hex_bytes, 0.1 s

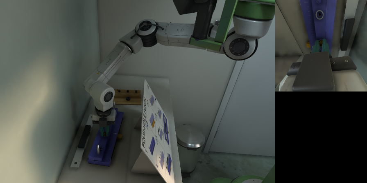R -113 697 656, 0 100 0, -100 0 0, 12. Base. Camera 769, 3 57 82, 100 -5 0

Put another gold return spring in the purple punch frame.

800800800800800800B59800800800
